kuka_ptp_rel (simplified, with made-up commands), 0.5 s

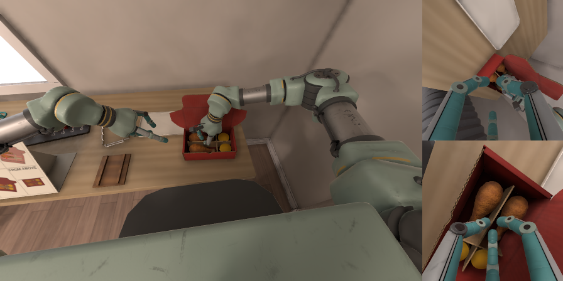R joints 83 25 -105 99 -116 69 -119, 481 -33 67, 2 26 -97, 100 -8 0, 16, tips 0 -13 147, 15 9 146, -15 9 146. L joints 76 60 -81 124 -118 66 28, 468 169 189, 29 -50 -82, 89 -18 42, 59, tips 0 17 146, 13 -7 147, -70 -41 146. Torso joints 455. Base. Head -8 56. Camera 97 -8 628, 55 -7 -83, -13 -99 0

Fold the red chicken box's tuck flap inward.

R: PTP_REL {A1 0.50, A2 0.11, A3 0.14, A4 0.29, A5 0.33, A6 0.35, A7 -0.07}
R: GRIP(16.4)
L: GRIP(59.9)
